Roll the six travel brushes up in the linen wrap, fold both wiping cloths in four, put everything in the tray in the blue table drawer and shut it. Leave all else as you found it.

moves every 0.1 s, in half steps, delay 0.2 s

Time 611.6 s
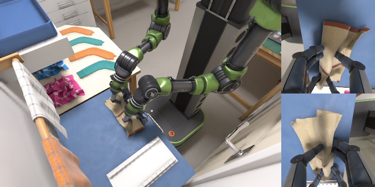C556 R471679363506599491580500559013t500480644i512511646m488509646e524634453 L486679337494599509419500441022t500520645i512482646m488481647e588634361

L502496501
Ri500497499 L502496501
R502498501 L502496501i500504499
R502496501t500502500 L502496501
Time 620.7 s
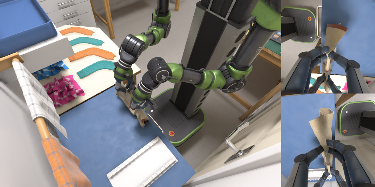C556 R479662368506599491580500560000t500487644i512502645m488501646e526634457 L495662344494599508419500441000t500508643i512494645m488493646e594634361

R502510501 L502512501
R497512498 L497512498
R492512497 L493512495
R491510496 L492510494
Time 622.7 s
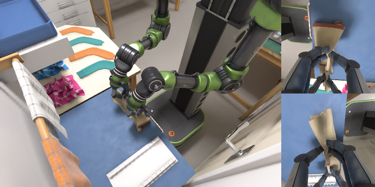C556 R472671364506599491580500559000t500487644i512502645m488501646e524634453 L489670339494599509419500441000t500508643i512494645m488493646e590634361

R492510494 L492508494
R492508494 L492508494
R493508495 L493508495
R495506497 L496506495
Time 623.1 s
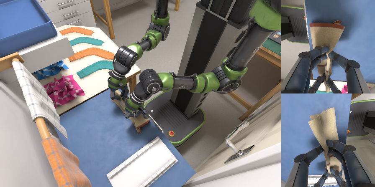C556 R470673362506599491580500559000t500487644i512502645m488501646e523634451 L487672338494599509419500441000t500508643i512494645m488494646e587634360

R497504498 L498504496
hold
L500500500
hold
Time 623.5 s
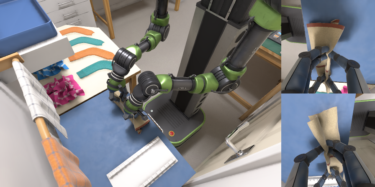C556 R469674361506599491580500559000t500487644i512502645m488501646e522634450 L486673337494599509419500441000t500508643i512494645m488494646e587634360

hold
hold
hold
hold
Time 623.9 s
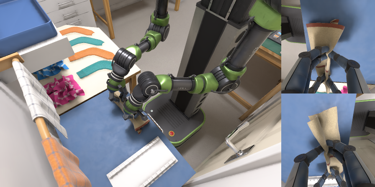C556 R469674361506599491580500559000t500487644i512502645m488501646e522634450 L486674337494599509419500441000t500508643i512494645m488494646e587634360

hold
hold
hold
hold
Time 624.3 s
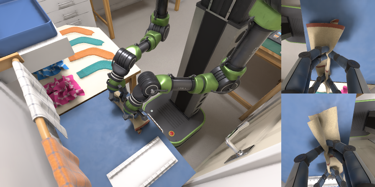C556 R469674361506599491580500559000t500487644i512502645m488501646e522634450 L486674337494599509419500441000t500508643i512494645m488494646e587634360

hold
hold
hold
hold
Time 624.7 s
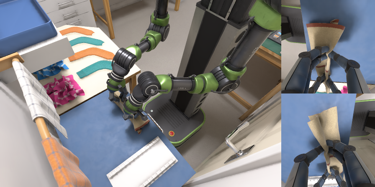C556 R469674361506599491580500559000t500487644i512502645m488501646e522634450 L486674337494599509419500441000t500508643i512494645m488494646e587634360

hold
R497500500 L500498500
R494500498 L497498498
R492498494 L492500494
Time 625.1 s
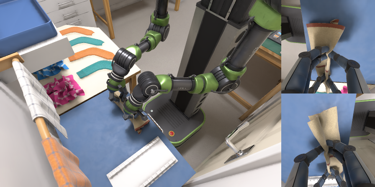C556 R469674361506599491580500559000t500487644i512502645m488501646e522634450 L486674337494599509419500441000t500508643i512494645m488494646e587634360

R489498492 L489500492
R487498491 L485498490
R484500491 L485498490
R484498488 L484498488
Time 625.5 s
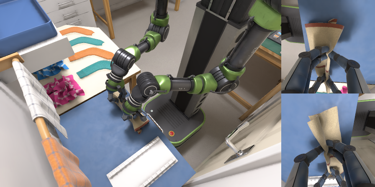C556 R467674360506599491580500559000t500487644i512502645m488501646e521634448 L484674336494599509419500441000t500508643i512494645m488494646e584634360

R484498488 L485500490
R485498490 L484498488
R485498490 L484498488
R484500488 L484498488
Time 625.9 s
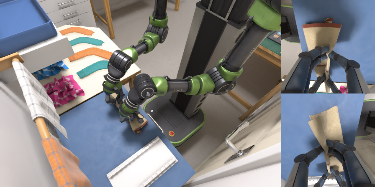C556 R465674358506599491580500559000t500487644i512502645m488501646e520634446 L482674334494599509419500441000t500508643i512494645m488494646e582634359

R483500490 L485498490
R484498491 L485498490
R487498491 L487498491
R490498493 L490500493
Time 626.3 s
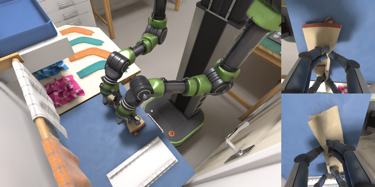C556 R462674356506599491580500559000t500487644i512502645m488501646e518634443 L478674332494599509419500441000t500508643i512494645m488494646e578634358

R492498494 L493498495
L497498498
hold
hold
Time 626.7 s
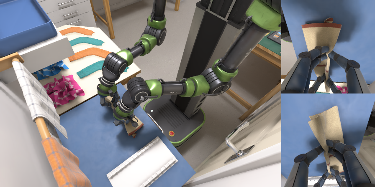C556 R459674354506599491580500559000t500487644i512502645m488501646e516634441 L476674330494599509419500441000t500508643i512494645m488494646e576633357

hold
hold
Rt500506498i500498499m500497498 Lt500495498i500504498m500504498
Rt500498500i500509501m500509500 Lt500505500i500494500m500494500
Rt500490502i500519502m500520501 Lt500515502i500484501m500485501
